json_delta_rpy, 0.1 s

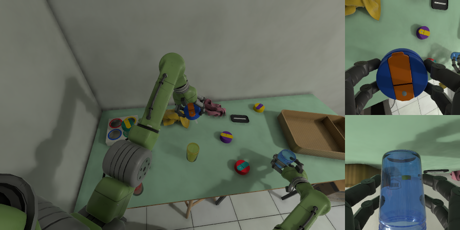R 556 -517 72, 90 -8 -43, 9 100 0, 54, tips 19 -35 146, 18 34 146, -18 35 146, -18 -37 146. L 584 -9 343, 19 -33 -93, 0 -94 33, 61, tips 19 37 146, 18 -40 146, -18 -37 146, -18 36 146. Base. Camera 113 9 810, 68 10 -73, 14 -99 0

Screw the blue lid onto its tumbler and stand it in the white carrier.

{"right": {"position": {"x": 8.3, "y": 15.2, "z": 9.8}, "rotation": {"roll": -0.7, "pitch": 0.4, "yaw": 1.3}, "grip": 0.31}, "left": {"grip": 0.36}}
